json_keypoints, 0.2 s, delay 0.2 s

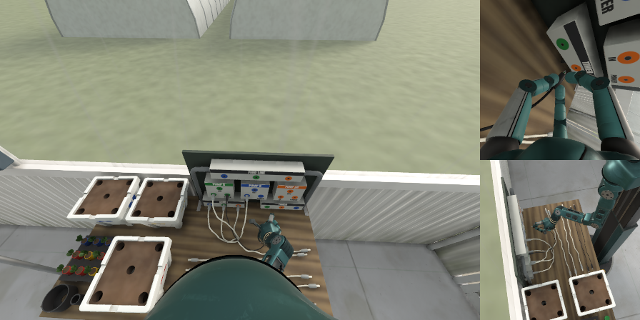R 433 -203 858, 72 -38 -58, -2 -85 52, 13, tips 0 -11 155, 17 10 152, -12 7 152. Base. Camera 108 -8 1694, 67 -7 -74, -10 -100 0
{"arm": {"points": [346.6, -157.8, 928.4, 433.4, -188.8, 849.8, 432.6, -217.1, 867.1], "thumb": [0.0, -11.1, 154.6], "index": [16.6, 9.6, 151.9], "middle": [-12.5, 7.2, 152.3]}, "base": [0.0, 0.0, 0.000]}

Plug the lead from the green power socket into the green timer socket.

{"arm": {"points": [374.7, -164.0, 919.8, 466.1, -181.3, 843.2, 469.8, -197.7, 854.0], "thumb": [-1.0, -1.3, 150.2], "index": [16.5, 9.9, 151.9], "middle": [0.0, -1.3, 144.9]}, "base": [-0.1, 0.0, 0.000]}
